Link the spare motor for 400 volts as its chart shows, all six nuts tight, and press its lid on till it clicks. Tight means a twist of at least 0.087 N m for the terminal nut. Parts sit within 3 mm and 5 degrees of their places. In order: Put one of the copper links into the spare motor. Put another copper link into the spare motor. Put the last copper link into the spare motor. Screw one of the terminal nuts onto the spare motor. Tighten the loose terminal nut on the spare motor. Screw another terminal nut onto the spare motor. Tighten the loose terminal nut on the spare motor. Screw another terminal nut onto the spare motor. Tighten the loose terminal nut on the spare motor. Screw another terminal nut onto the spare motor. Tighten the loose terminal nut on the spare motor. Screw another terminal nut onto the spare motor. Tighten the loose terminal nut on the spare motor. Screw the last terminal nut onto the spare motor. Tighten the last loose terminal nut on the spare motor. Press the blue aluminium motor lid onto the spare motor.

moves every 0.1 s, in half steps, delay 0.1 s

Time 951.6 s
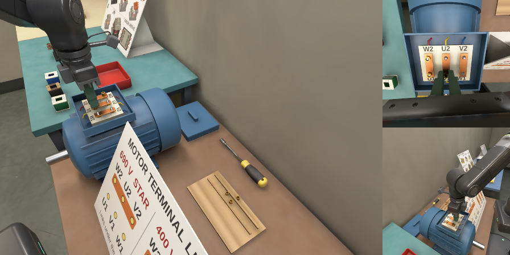C545 R435595367501600500555500416009e416473301

R500500497501612502500
R499500498501618502500
R499500498500618500500
R499500498500618500500
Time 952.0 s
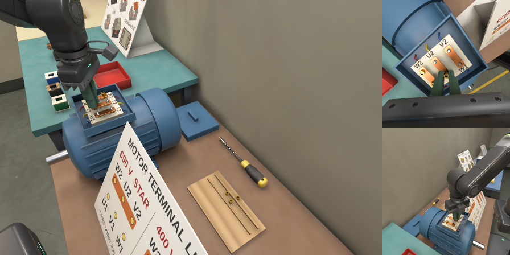C545 R435595366500600500474500403009e416473301

R499500498501618502500
R499500498501616502500
R500500500500616500500
R500500500500618500500
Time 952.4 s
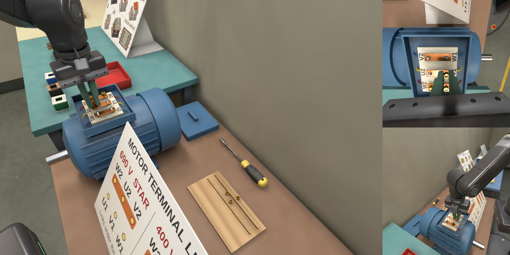C545 R435595366500600500415500448009e416473301

R500500500501618502500
R500500500501618502500
R502500499500618500500
R502500499500618500500
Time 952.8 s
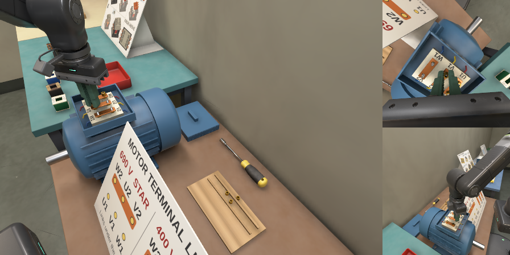C545 R435595366500600500409500543009e416473302

R502500499500616500500
R502500499500616500500
R502500499500618500500
R502500499500618500500
